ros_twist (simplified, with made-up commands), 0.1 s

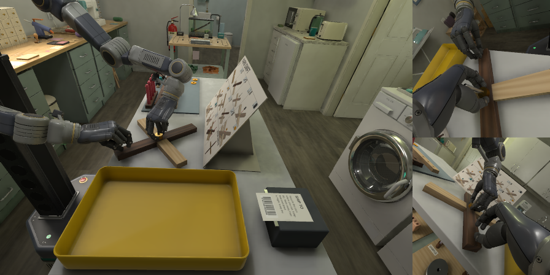R 380 -181 843, 46 21 -86, 78 36 50, 12, tips 15 33 124, 24 60 126, 6 60 125, -10 40 66, -21 39 60. L 482 -100 839, 1 -1 -100, 58 81 0, 20, tips 15 -29 124, 24 -64 125, 6 -65 125, -10 -43 56, -22 -42 50. Base. Camera 615 -716 1276, 6 81 -58, 100 -2 6

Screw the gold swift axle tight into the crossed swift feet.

right_twist: {linear: {x: 0.000, y: 0.000, z: 0.000}, angular: {x: 0.00, y: 0.00, z: 0.00}}
right_gripper: {position: 0.022}
right_thumb: {thumb_x: 0.000, thumb_y: 0.000, thumb_z: 0.000}
right_index: {index_x: 0.000, index_y: 0.000, index_z: 0.000}
right_middle: {middle_x: 0.000, middle_y: 0.000, middle_z: 0.000}
right_ring: {ring_x: 0.000, ring_y: 0.000, ring_z: 0.000}
right_little: {little_x: 0.000, little_y: 0.000, little_z: 0.000}
left_twist: {linear: {x: 0.000, y: 0.000, z: 0.000}, angular: {x: 0.00, y: 0.00, z: 0.00}}
left_gripper: {position: 0.005}
left_thumb: {thumb_x: -0.008, thumb_y: 0.091, thumb_z: 0.032}
left_index: {index_x: 0.000, index_y: -0.032, index_z: 0.016}
left_middle: {middle_x: 0.002, middle_y: -0.032, middle_z: 0.016}
left_ring: {ring_x: 0.000, ring_y: 0.000, ring_z: 0.000}
left_little: {little_x: 0.000, little_y: 0.000, little_z: 0.000}
cmd_vel: {linear: {x: 0.000, y: 0.000}, angular: {z: 0.00}}
